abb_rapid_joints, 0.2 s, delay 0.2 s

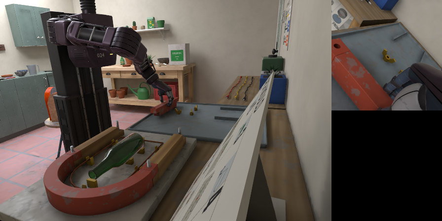R joints 82 -4 -119 115 33 -81 114, 342 140 53, 0 0 -100, 93 36 0, 23, tips 14 25 107, 19 61 109, 2 58 109, -11 55 105, -24 70 92. Torso joints 705. Base. Camera 919 -683 321, -55 78 -29, 83 56 -6
MoveAbsJ [81.6,-3.7,-119.3,115.1,32.8,-80.7,114.1], vmax, fine, tool0;
g_MoveTo 22.5;
Set_thumb [14.4,24.6,107.1];
Set_index [18.7,61.5,108.7];
Set_middle [2.5,58.0,109.1];
Set_ring [-11.4,54.8,104.7];
Set_little [-23.6,69.5,91.9];
Set_torso [705.1];
Set_base [0.0,0.0,0.0];

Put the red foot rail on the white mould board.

MoveAbsJ [91.8,7.9,-120.8,124.9,32.6,-68.3,104.3], vmax, fine, tool0;
g_MoveTo 7.6;
Set_thumb [12.4,53.2,96.9];
Set_index [18.1,50.0,107.2];
Set_middle [3.3,47.1,105.9];
Set_ring [-10.0,44.8,101.5];
Set_little [-23.6,70.1,92.2];
Set_torso [707.3];
Set_base [-0.1,0.1,0.0];
